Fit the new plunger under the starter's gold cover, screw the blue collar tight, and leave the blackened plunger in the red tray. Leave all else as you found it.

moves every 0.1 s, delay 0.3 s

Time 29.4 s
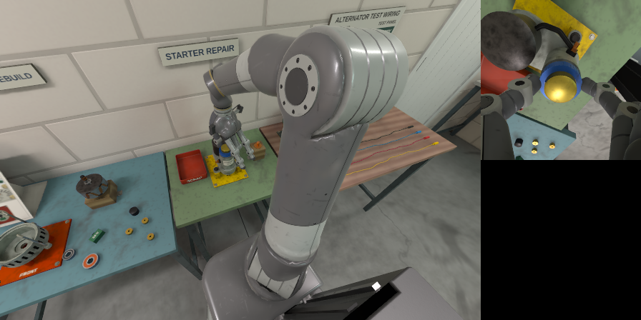C550 R483633381500600501576500435051t500462675i530611668m500536678r470611667e524523300

R500500499500451499500
R500500499499450500500
R501500499500449500500
R501500499500449500500m500458484r500498501e512503505
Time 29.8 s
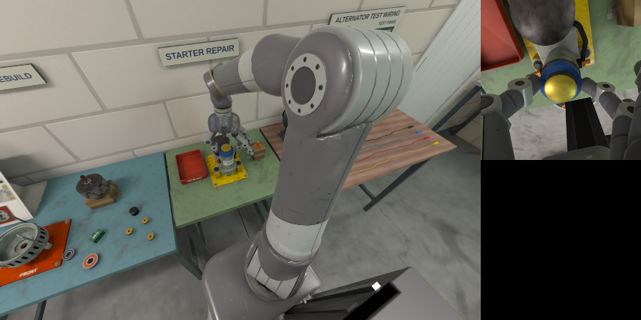C550 R483633381500600501599500514051t500462675i530600674m500536678r470601674e526523301

R501500499500449499500
R501500500500448499500e516505508
R501500500500447500500
R501500500500446500500
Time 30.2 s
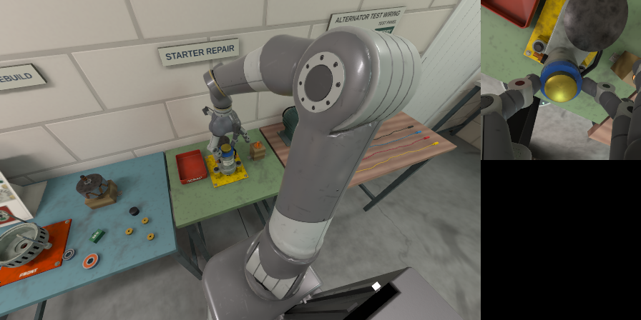C550 R483633381500600500560500580051t500462675i530599675m500536678r470598675e531524303

R501500500500446500500e521508511
R501500500500447500500
R501500500500447500500e524512514
R501500500501446499500
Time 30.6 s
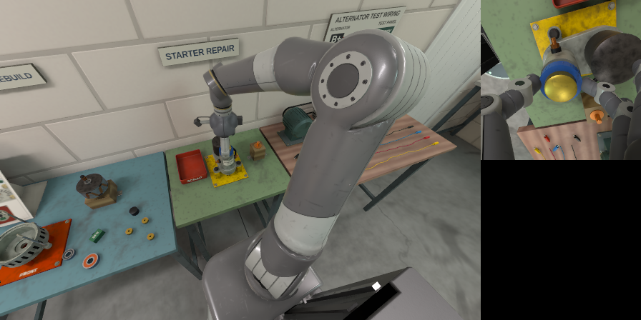C550 R483633381500600500483500599051t500462675i530599675m500536678r470597676e537527307

R501500501500446500500
R501500501500448500500e520514515
R501500501500449500500
R500500501500449500500
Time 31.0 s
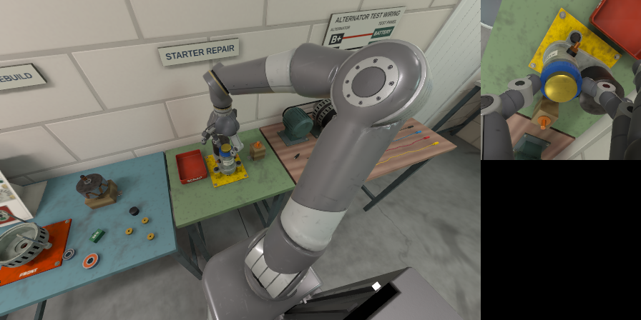C550 R483633380500600500416500555051t500462675i530599675m500536678r470597676e548532312

R500500501500449500500t500526492m500458484r500499500
R500499501500450500500e514514512
R500499500500451500500
R500499501500451500500r500498500
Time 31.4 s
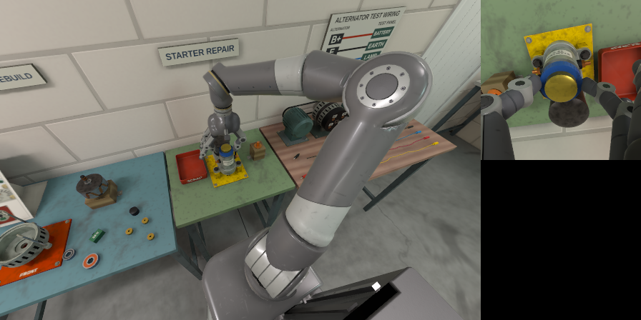C550 R483633381500600500402500478051t500462675i530599675m500536678r470597676e556538318

R500498501501451500500
R500498500500454500500e509510508
R500498500500461500500
R499497500500473500500
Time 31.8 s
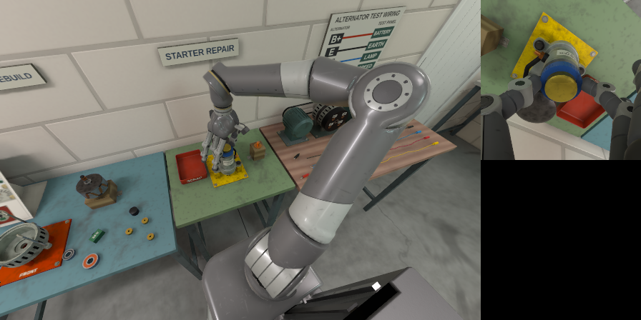C550 R483632381500600500445500417051t500462675i530599675m500536678r470595676e561543323

R500497500500487500500
hold
hold
R500500500500500500500
